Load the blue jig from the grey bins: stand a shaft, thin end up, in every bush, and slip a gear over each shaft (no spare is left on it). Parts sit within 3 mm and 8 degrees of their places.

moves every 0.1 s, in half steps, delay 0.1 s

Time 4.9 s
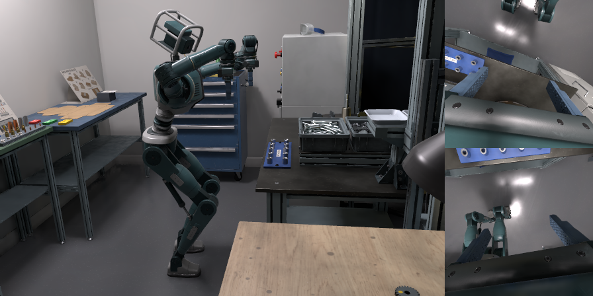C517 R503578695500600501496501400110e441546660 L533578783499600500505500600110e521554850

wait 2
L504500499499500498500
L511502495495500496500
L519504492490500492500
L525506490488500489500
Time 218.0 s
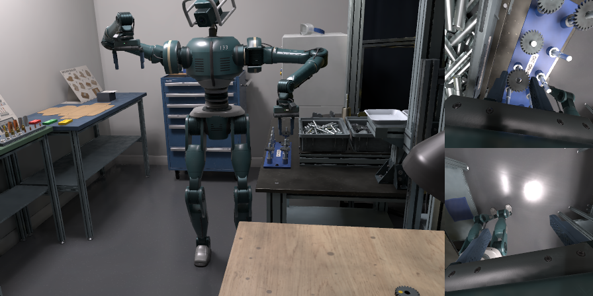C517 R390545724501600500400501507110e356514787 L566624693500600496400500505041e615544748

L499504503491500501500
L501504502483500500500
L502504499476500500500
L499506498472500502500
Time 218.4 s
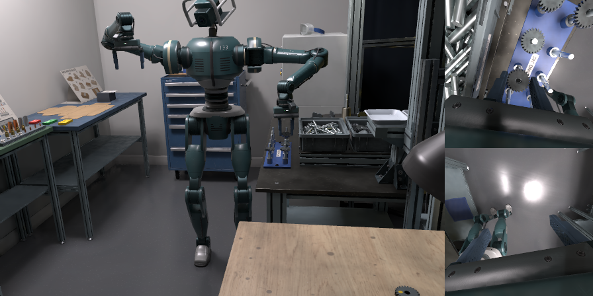C517 R390545724501600500400501507110e356514787 L567625694500599487400500505041e617544752

L498508501475500502500
L500508500484500501500
L500508500491500501500
L499510498496500501500
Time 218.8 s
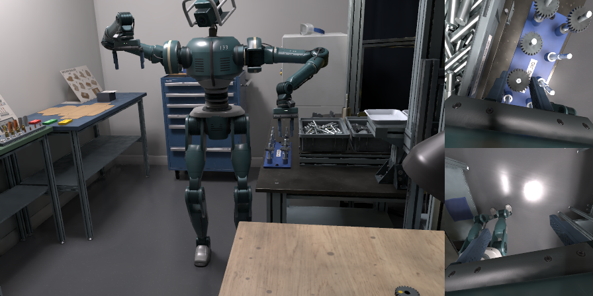C517 R390545724501600500400501507110e356513787 L566626693499596472400500505041e618544756

L500510500
L500510500
L500510500
L500510500
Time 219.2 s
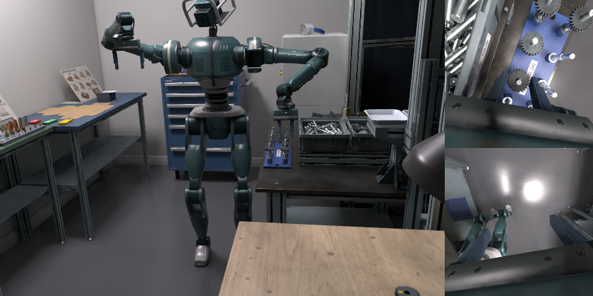C517 R390545724501600500400501507110e356513787 L566628693498596471400500505041e618544756

L500508500
L500508500
L500508500
L501506502
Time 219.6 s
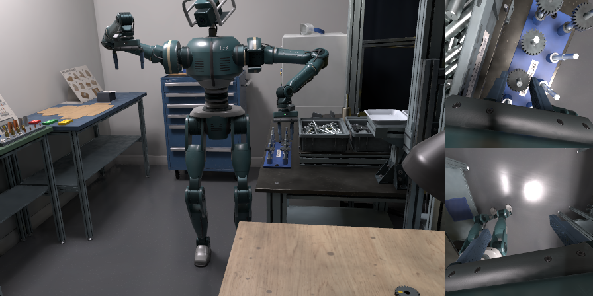C517 R390545724501600500400501507110e356513787 L566630693499596471400500505041e617545755

hold
hold
hold
L500500500500500500500
hold
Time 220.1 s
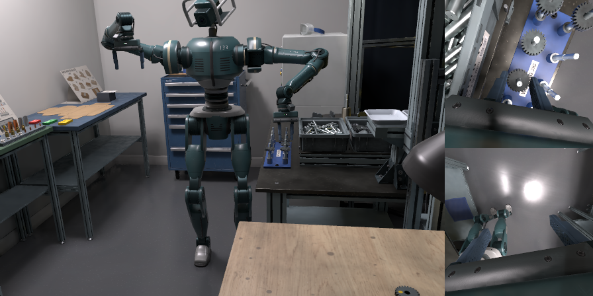C517 R390546724501600500400501507110e356514787 L566630693499595470400500505041e618545755

hold
hold
L500500500500500500514
L500500500500500500508
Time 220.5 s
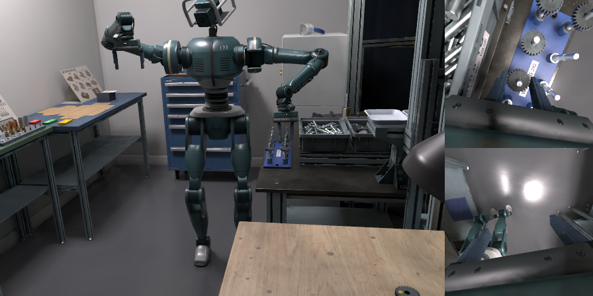C517 R390545724501600500400501507110e356514787 L566630693499595470400500505042e618545755

hold
L500490500
L500476500
L501444502
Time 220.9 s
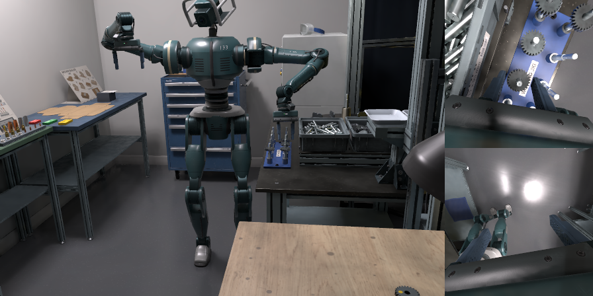C517 R390545724501600500400501507110e356513787 L566629693499595470400500505049e618545756

L504410499500498500500
L517390496498494501500
L535386491496490501500
L562402485494488499500
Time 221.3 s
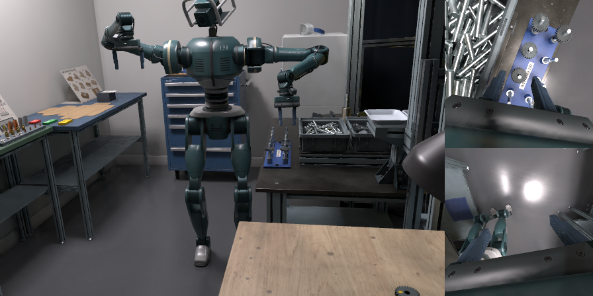C517 R390545724501600500400501507110e356513787 L569610693499595469400500502049e619542762

L586426478494488499500
L609454472494488499500
L622478470493486500500
L626494468493486500500
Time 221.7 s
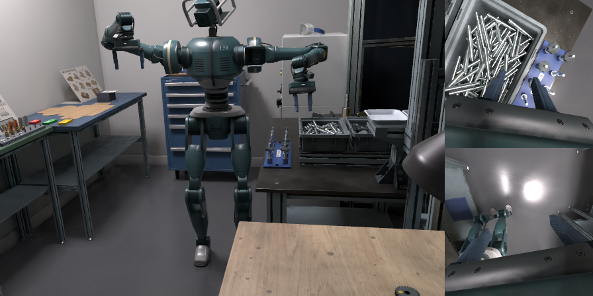C517 R390545724501600500400501507110e356514787 L588596688503594465400500493049e621539773

L627502470493488500500
L627506470493488500500e501504509
L627510470492486498500e502506499
L626512468490486500500e499504488
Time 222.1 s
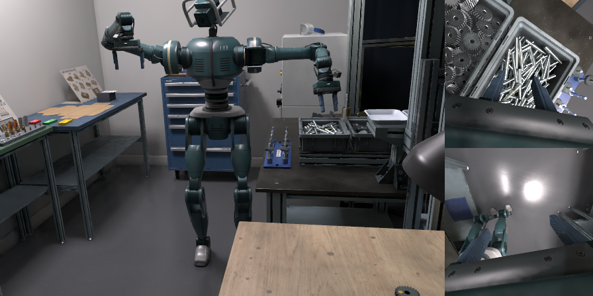C517 R390546724501600500400501507110e356514787 L619596680506591460402499482049e621540777

L626514468490488500500
L624516469493488500500
L621516472493488500500
L597512476493490500500
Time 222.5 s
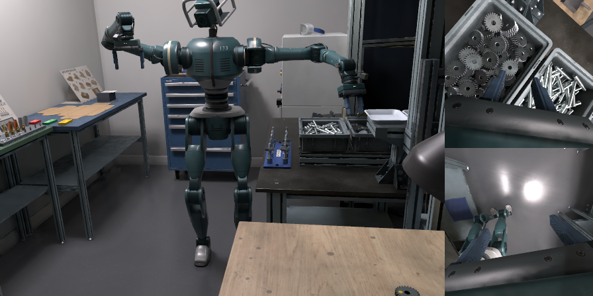C517 R390545724501600500400501507110e356514787 L646599674509589455404497473049e621540771

L568508483494492499500
L535506491
L514502495
hold
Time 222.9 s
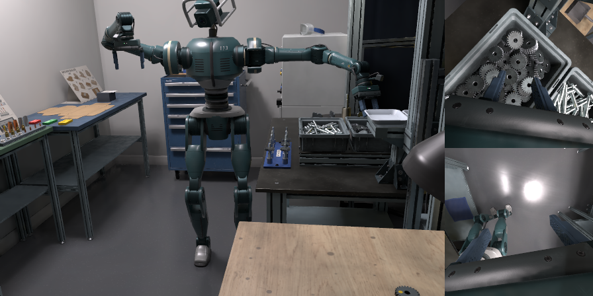C517 R390545724501600500400501507110e356514787 L655601672511588453405496470049e620541766

L499500498
hold
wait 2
L497502499
hold
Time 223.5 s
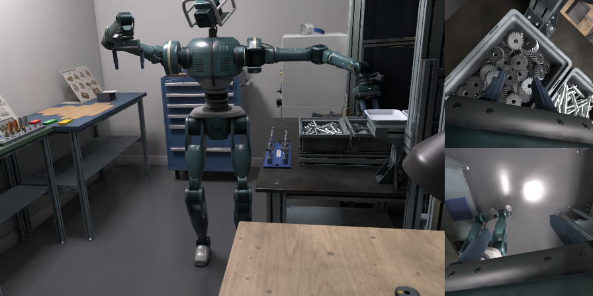C517 R390545724501600500400501507110e356514786 L655601671511588453405497470049e620541766

hold
L510502486497490495500
L519506468492476488500
L531514443485458478500
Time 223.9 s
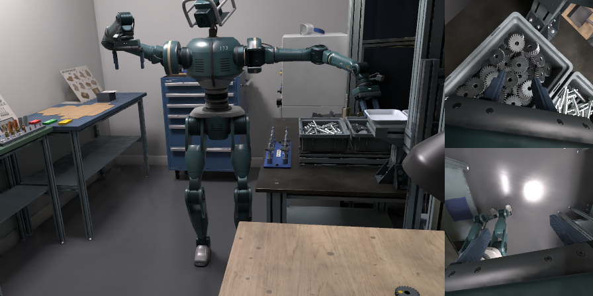C517 R390545724501600500400501507110e356514786 L657601668519586452407499463049e620541763

L542522426481444472500
L541532422478446471500
L535540433478456474500
L524544457483472482500
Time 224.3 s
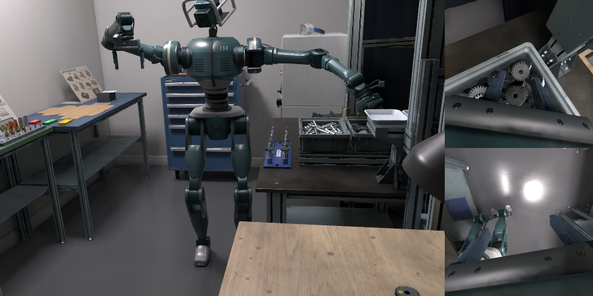C517 R390545724501600500400501507110e356514787 L664607655548574453425507434049e616545752

L514540481492486491500
L508530494
L502518499
L500508500
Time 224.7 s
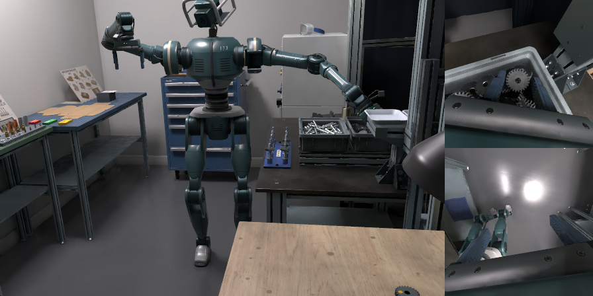C517 R390545724501600500400501507110e356514787 L667615651557569454432507427049e612550742

L500504500500500500460
L500504500500500500460
L500502500500500500460
L497502499500500500490
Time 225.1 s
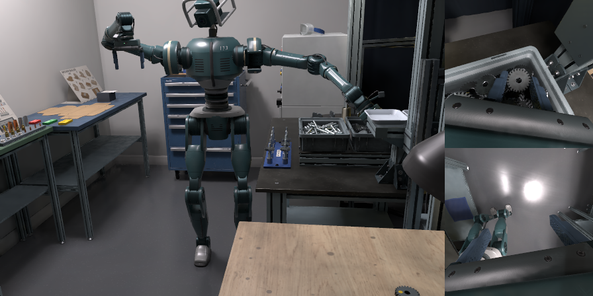C517 R390545724501600500400501507110e356514786 L667615651557568454432507427041e611550742

L497500499500500500490
L497490499501500502490
L494476502503500505500
L482450505509500513500
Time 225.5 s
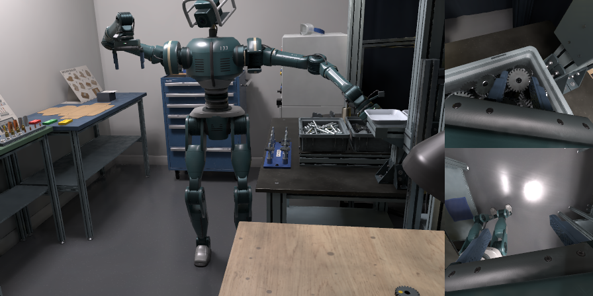C517 R390545724501600500400501507110e356514787 L666613651556570455432507427041e612549742

L467432512517500525500
L442430518526498538500
L421438522531498546500
L423458518527500540500
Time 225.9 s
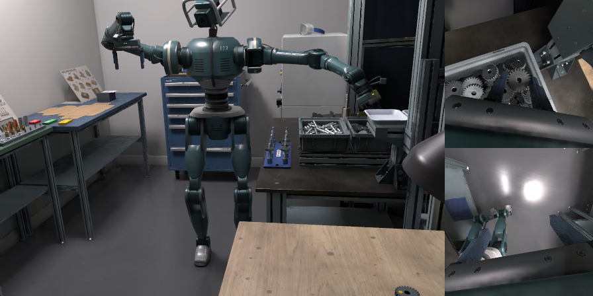C517 R390545724501600500400501507110e356514786 L657601653541585466432503427041e613544744

L442478515519500528500
L467492508510498515500
hold
L498500501501500502500
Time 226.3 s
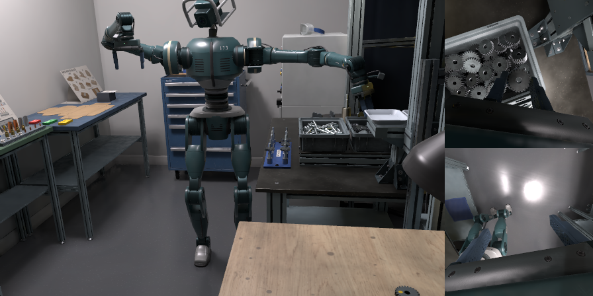C517 R390545724501600500400501507110e356514786 L647596656525594477432500426041e612542741

hold
hold
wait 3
L503500501
hold
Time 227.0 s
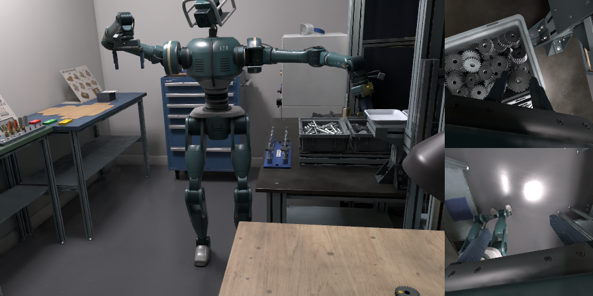C517 R390545724501600500400501507110e356514786 L647596656525594477432500427041e612542741

hold
hold
L479498505505514497500
L456498510511530495500
L423498518518552495500
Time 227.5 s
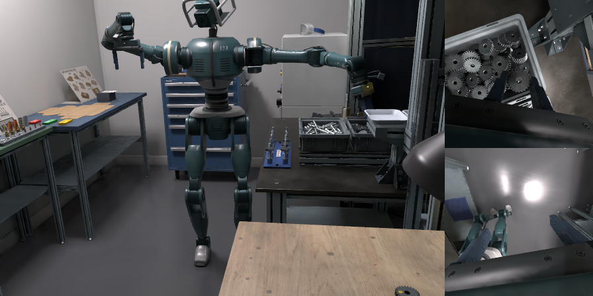C517 R390545724501600500400501507110e356514786 L646596656525594477429502429041e612542741

L395500523524572496500e514490524
L378502527527586497500e510492522
L370502530527592497500e507496514
L369504531525594498500e504498502
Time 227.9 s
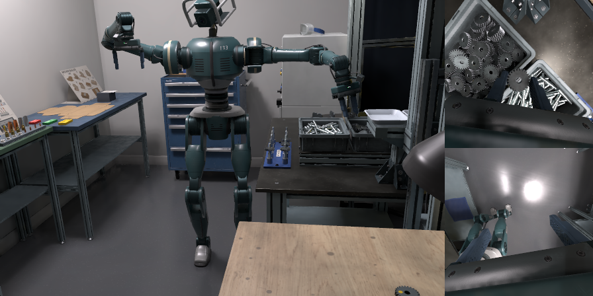C517 R390545724501600500400501507110e356514787 L626596661519596482405513472041e614540747

L369504531523594499500e500498493
L369508531522594500500e495500486
L366512530520596501500e493500478
L368514529518598505500e487502473
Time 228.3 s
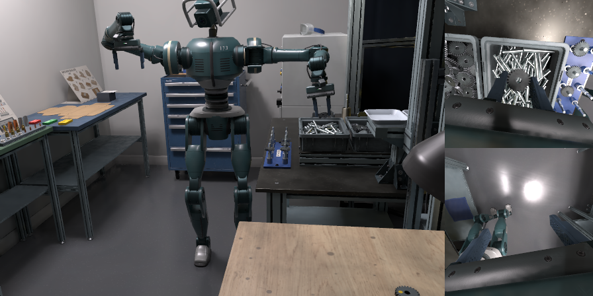C517 R390546724501600500400501507110e356514786 L598597668510599488410514541041e614540746

L370518530516596506500e485502467
L370526530512596507500e479504461
L374532527510594508500
L383548526508584509500
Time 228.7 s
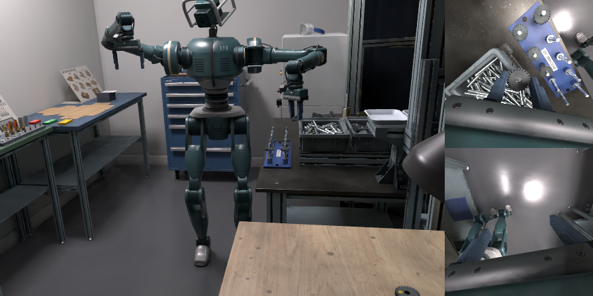C517 R390545724501600500400501507110e356514787 L567602675500600496467504594041e609541737

L396562524506570508500
L421570519503546508500
L448568513501524504500
L476550504
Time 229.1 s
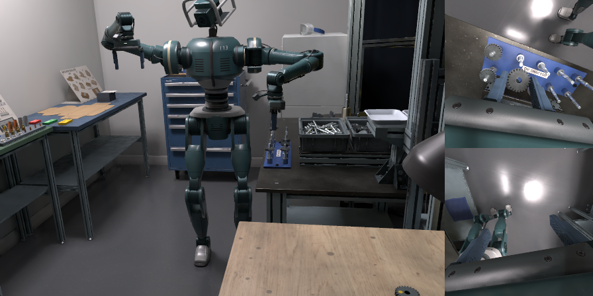C517 R390546724501600500400501507110e356514787 L547616680494600501511499599041e604547729

L491530501500502500500
L500512500
hold
hold
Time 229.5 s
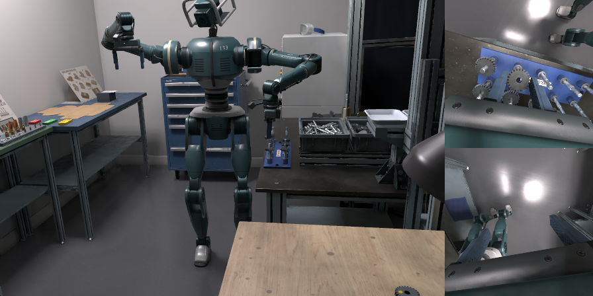C517 R390545724501600500400501507110e356514787 L545622680494600501513499599041e603548728

L500500500
hold
L500502500
L500504500501500502500
L502506499
L503506498
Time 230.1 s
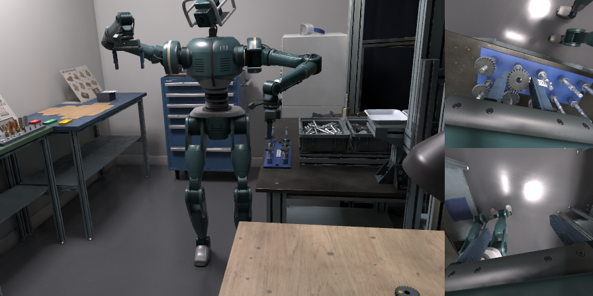C517 R390545724501600500400501507110e356514787 L545622680494600502513499599041e603549728

L504506499
L506506501
L506504501501500504500
L504504499500500510500
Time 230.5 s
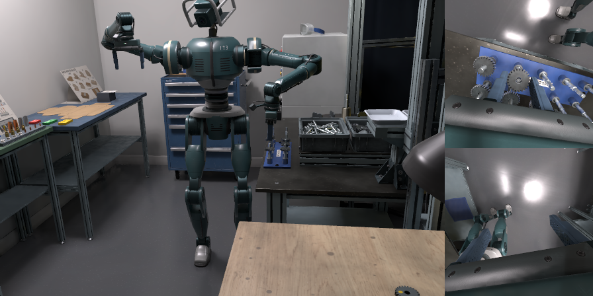C517 R390545724501600500400501507110e356514787 L546624680493600502513499599041e603549729

L502504499501500519500
L500504500504500524500
L500506500502500525500
L499506498502500525500
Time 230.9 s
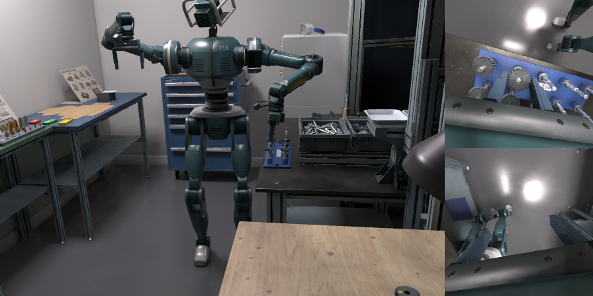C517 R390545724501600500400501507110e356514787 L546625680481598503513499599041e605550732

L500508500502500518500
L500510500502500511500
L500510500
L500510500
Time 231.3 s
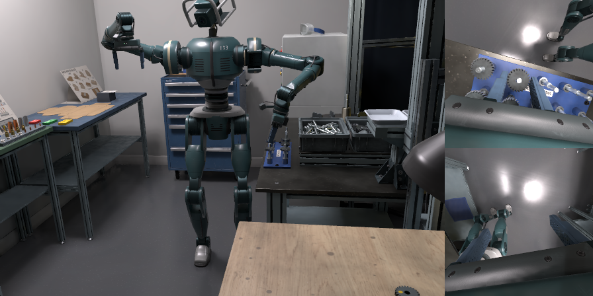C517 R390545724501600500400501507110e356514787 L546626680468595505513499599041e607552735

L500510500
L500510500
L500508500
L500508500
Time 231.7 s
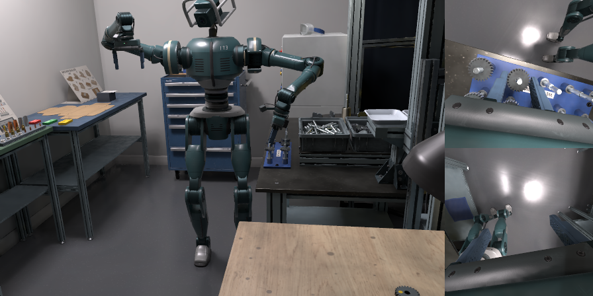C517 R390545724501600500400501507110e356514787 L546629680468595505513499599041e607553735

L500510500
L500510500
hold
hold
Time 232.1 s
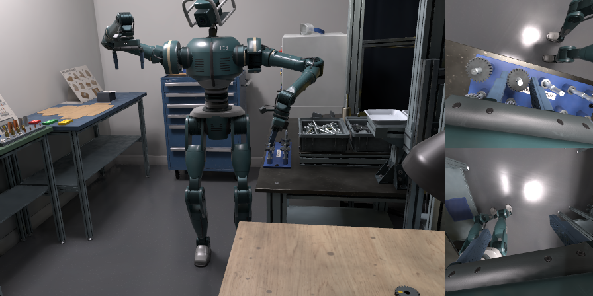C517 R390545724501600500400501507110e356514787 L546630680468595505513499599041e606553734

hold
L500500500
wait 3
L500500500500500500514
L500500500500500500508
hold
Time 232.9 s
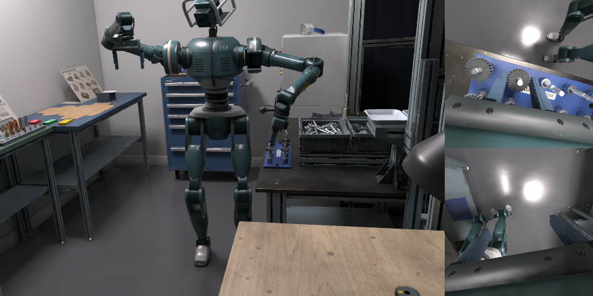C517 R390545724501600500400501507110e356514787 L546630680468595505513499599049e606553734

hold
L500496500
L500482500
L503456501500496500500
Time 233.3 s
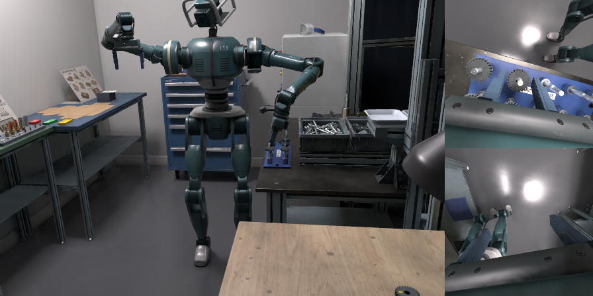C517 R390545724501600500400501507110e356514787 L546629680468595505513499599049e606553734

L504422499503490498500
L512396499507474493500
L529388497514448488500
L554398497519424485500
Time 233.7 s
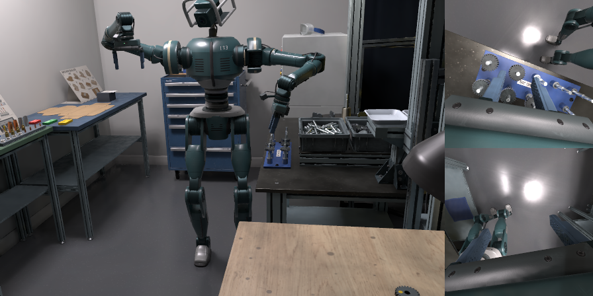C517 R390545724501600500400501507110e356514787 L548612680471596504499496600049e609548737

L583418495519408482500
L606442493518402480500
L621468493515398480500
L628486493511396481500
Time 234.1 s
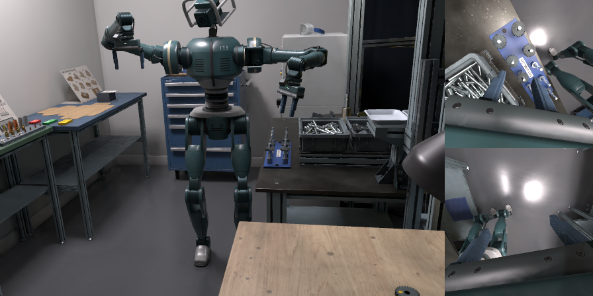C517 R390545724501600500400501507110e356514787 L567596678483598501436488576049e613542743

L634496491508396483500e516490535
L634502491503396483500e513492527
L633508493500396483500e508498523
L633510493497396485500e507502517
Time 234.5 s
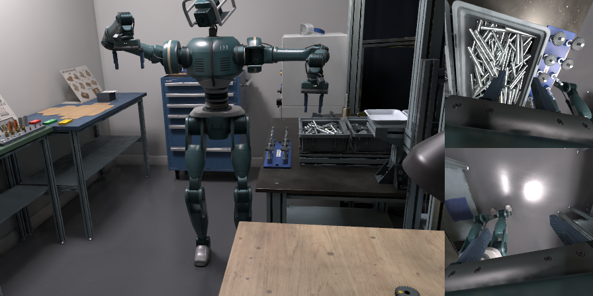C517 R390546724501600500400501507110e356514787 L596595677496600497400497508049e616540751

L634512491494396484500e505500511
L634512491490396485500e502500506
L631512491485396486500
L633514493483396485500
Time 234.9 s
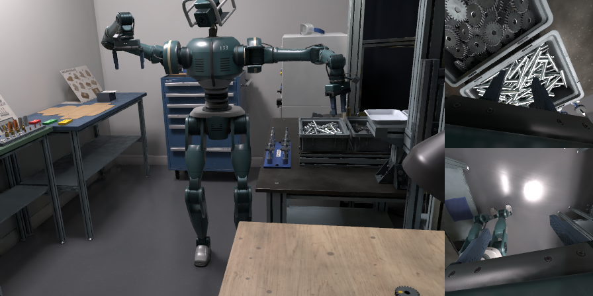C517 R390545724501600500400501507110e356514787 L624597675510599495423504436049e617540753

L627514492479402487500
L614512490478414488500
L585510493482436491500
L552506494488460493500
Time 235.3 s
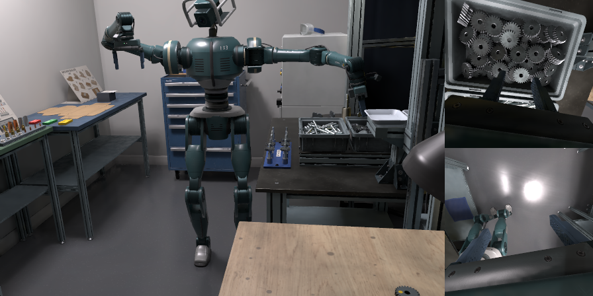C517 R390545724501600500400501507110e356514787 L650600674523597492481496402049e616541751

L522502497495482496500
hold
L499500498
hold
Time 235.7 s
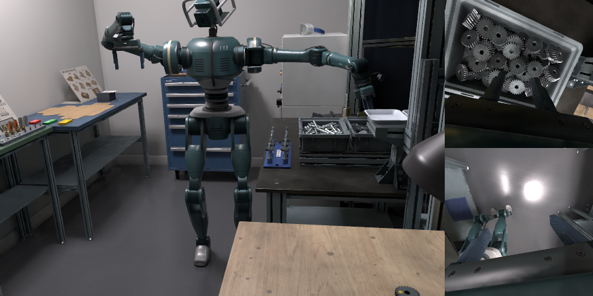C517 R390545724501600500400501507110e356514787 L654600673526596492494493400049e615542749

L501502497500506500500
L502504492498518501500
L506506484496534501500
L512510478492556498500
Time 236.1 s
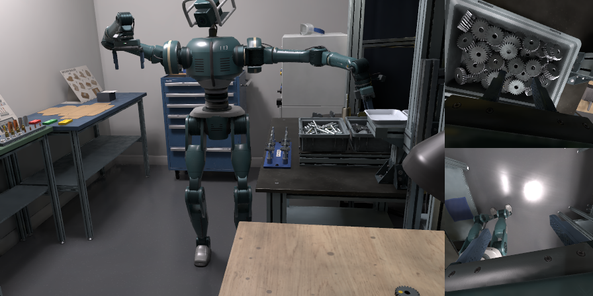C517 R390545724501600500400501507110e356514787 L655601672524596489485492401049e615542749

L513514472489576495500
L513516469486586490500
L511518471484586487500
L508522473483584482500
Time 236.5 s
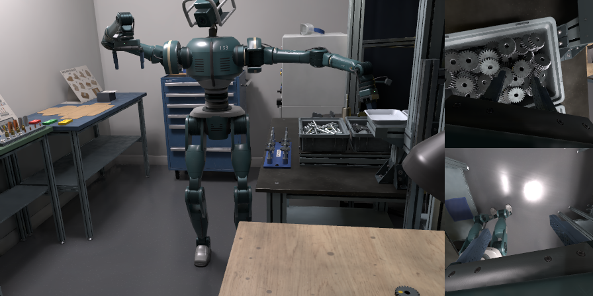C517 R390545724501600500400501507110e356514787 L657604666517594469435487425049e616543751

L506524477483574482500
L503528483486556483500
L500530490489536488500
L498530494494518494500
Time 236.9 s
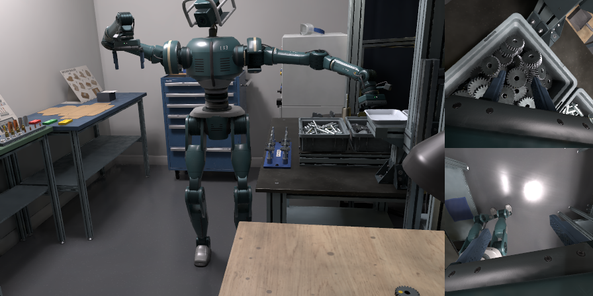C517 R390545724501600500400501507110e356514787 L658611662508587452406491468049e616547752

L498528497499506498500
L499520498
L500512500
hold
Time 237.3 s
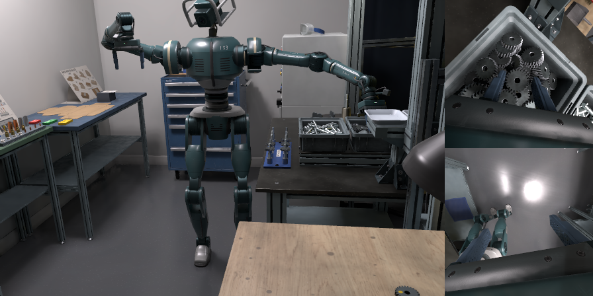C517 R390545724501600500400501507110e356514787 L658615661508587451405492470049e615548750

L500502500500500500460
L500500500500500500460
L500500500500500500460
L500500500500500500490
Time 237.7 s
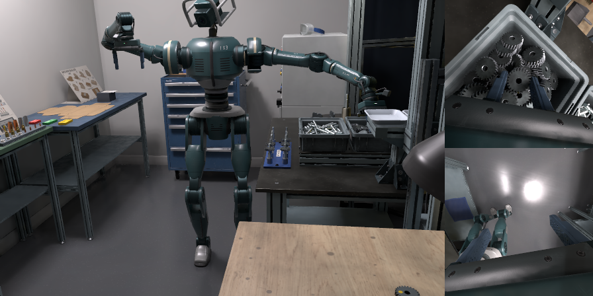C517 R390545724501600500400501507110e356514787 L658615661508587451405492470041e615549750

L498496501500500500490
L498488501500500500490
L495472503
L484450508502500499500
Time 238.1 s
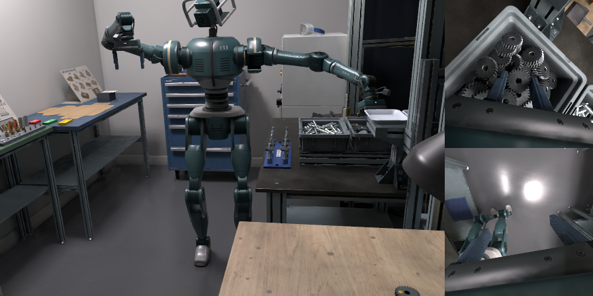C517 R390545724501600500400501507110e356514787 L658614662508587452405492470041e616548751

L467434520502500496500
L442432532501500494500
L423442543501500494500
L413458547503500493500
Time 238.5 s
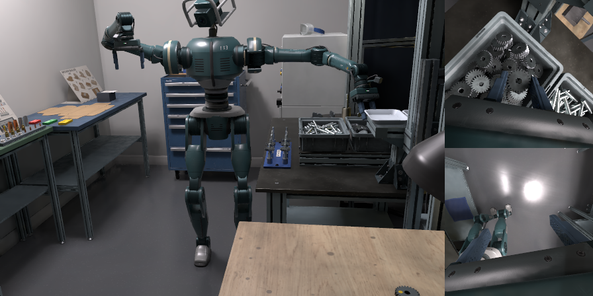C517 R390545724501600500400501507110e356514786 L649600666511587452405496470041e619542761

L416474544504502495500
L436488534502502496500
L460494520502500499500
L481498508e501504509
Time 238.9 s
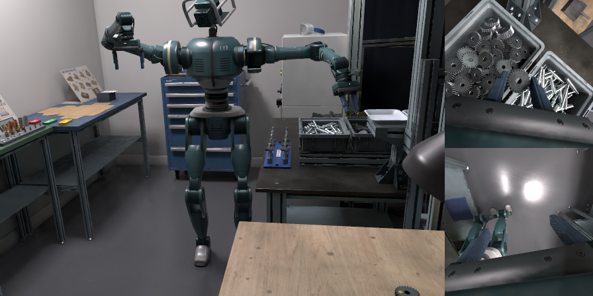C517 R390545724501600500400501507110e356514786 L634595675514587453404500470041e621538775

hold
hold
hold
L500500500
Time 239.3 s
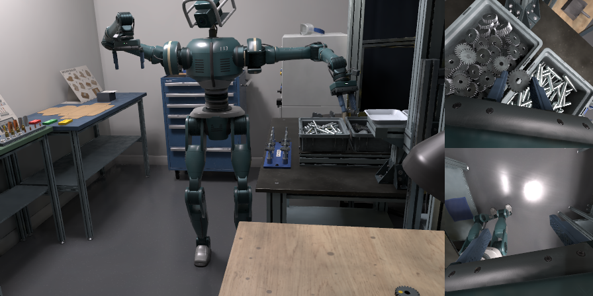C517 R390545724501600500400501507110e356514787 L632595675514588454405500470041e621538776

L498502501
L487500509501492502500
L471500517503482505500
L443500534508468512500
L417502549511454517500
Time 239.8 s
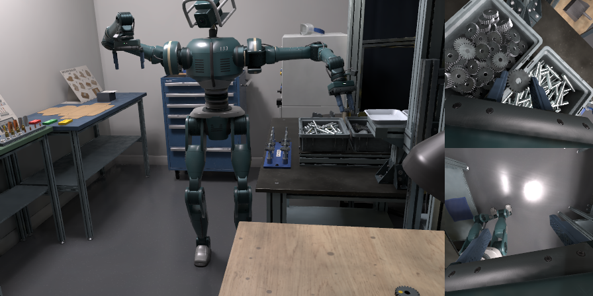C517 R390545724501600500400501507110e356514787 L629595677516588456407498464041e621538777

L399504558512442518500
L391506564513436515500
L389512565515434514500
L389518565513434513500
